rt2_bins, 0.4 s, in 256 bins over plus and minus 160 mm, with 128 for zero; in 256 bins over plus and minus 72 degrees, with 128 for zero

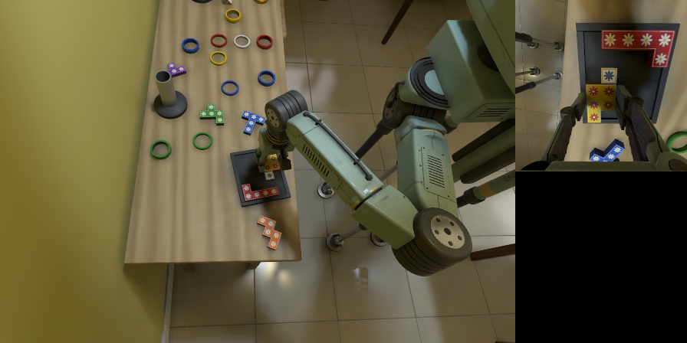R 557 36 34, 0 0 -100, 99 15 0, 47. Base. Camera 699 395 809, -12 -39 -91, -99 9 9

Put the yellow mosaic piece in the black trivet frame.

0 128 128 128 128 128 128 124 128 128 128
